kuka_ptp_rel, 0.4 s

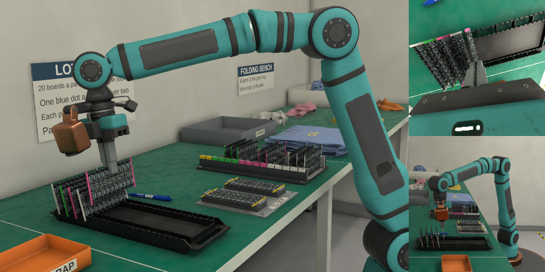R joints -60 16 86 5 84 -50, 414 645 125, -13 -5 -99, -94 -32 14, 4. Camera -524 1111 407, 77 -61 -20, -63 -78 -3

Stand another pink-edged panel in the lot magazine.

PTP_REL {A1 3.18, A2 -7.49, A3 6.63, A4 -2.84, A5 -2.49, A6 -2.79}
GRIP(0.0)
